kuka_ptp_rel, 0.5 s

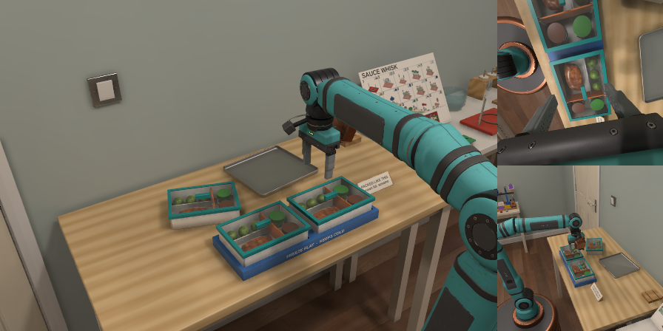R joints 9 -15 106 0 88 82, 499 -66 192, 1 -1 -100, 100 0 1, 80. Base. Camera -297 609 812, 74 -43 -51, -52 -85 -4

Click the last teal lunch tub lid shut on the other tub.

PTP_REL {A1 -0.11, A2 -0.01, A3 -0.10, A4 0.00, A5 0.11, A6 0.11}
